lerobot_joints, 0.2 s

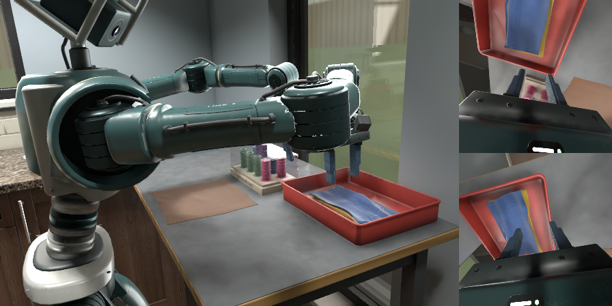R joints 96 40 -90 88 -88 92 -43, 525 -202 128, 5 0 -100, -100 -1 -5, 55. L joints 99 8 -95 76 88 -85 -21, 532 -13 133, 21 1 -98, -98 -1 -21, 43. Torso joints 421. Base. Camera 10 -812 406, 36 89 -27, 92 -39 -6
{"right_j1.pos": 95.9, "right_j2.pos": 39.7, "right_j3.pos": -90.4, "right_j4.pos": 87.8, "right_j5.pos": -87.8, "right_j6.pos": 91.6, "right_j7.pos": -42.7, "right_grip.pos": 50, "left_j1.pos": 99.1, "left_j2.pos": 8.5, "left_j3.pos": -94.5, "left_j4.pos": 76.5, "left_j5.pos": 88.1, "left_j6.pos": -84.9, "left_j7.pos": -21.0, "left_grip.pos": 39, "t1.pos": 420.6, "forward.pos": 0.0, "left.pos": 0.0, "turn_left.pos": 0.0}

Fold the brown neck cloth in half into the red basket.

{"right_j1.pos": 97.3, "right_j2.pos": 42.0, "right_j3.pos": -89.2, "right_j4.pos": 96.2, "right_j5.pos": -86.4, "right_j6.pos": 93.3, "right_j7.pos": -36.4, "right_grip.pos": 47, "left_j1.pos": 100.3, "left_j2.pos": 13.1, "left_j3.pos": -92.3, "left_j4.pos": 86.3, "left_j5.pos": 91.0, "left_j6.pos": -88.3, "left_j7.pos": -16.1, "left_grip.pos": 39, "t1.pos": 420.5, "forward.pos": 0.0, "left.pos": 0.0, "turn_left.pos": 0.0}
